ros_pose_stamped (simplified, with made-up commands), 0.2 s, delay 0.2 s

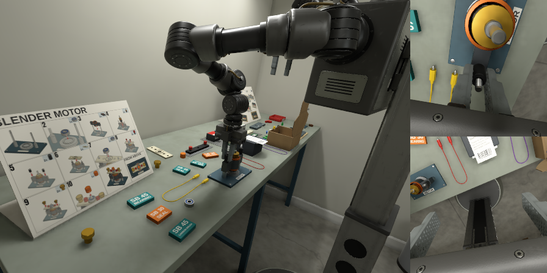R 375 -94 429, 0 0 -100, 0 -100 0, 110. L 340 239 101, 0 0 -100, -98 -18 0, 16. Base. Camera -152 878 447, 66 -68 -32, -68 -72 11
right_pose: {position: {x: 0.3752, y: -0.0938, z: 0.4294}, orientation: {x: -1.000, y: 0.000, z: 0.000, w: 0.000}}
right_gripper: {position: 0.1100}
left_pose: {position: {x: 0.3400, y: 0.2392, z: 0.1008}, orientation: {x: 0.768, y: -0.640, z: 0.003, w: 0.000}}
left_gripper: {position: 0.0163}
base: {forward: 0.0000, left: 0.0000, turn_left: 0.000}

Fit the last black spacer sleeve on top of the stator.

right_pose: {position: {x: 0.3756, y: -0.0939, z: 0.4292}, orientation: {x: -1.000, y: 0.000, z: 0.000, w: 0.000}}
left_pose: {position: {x: 0.3401, y: 0.2392, z: 0.0996}, orientation: {x: 0.769, y: -0.640, z: 0.002, w: 0.001}}
left_gripper: {position: 0.0313}
base: {forward: 0.0000, left: 0.0000, turn_left: -0.001}
